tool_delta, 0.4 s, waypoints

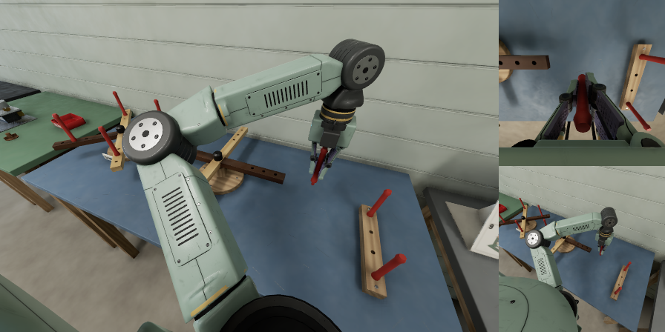R 180 325 349, 1 100 0, 93 -1 -38, 11. Base. Head 23 42. Camera 503, 0 67 74, 100 0 0

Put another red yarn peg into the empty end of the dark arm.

R518382489501500500496 B500500500
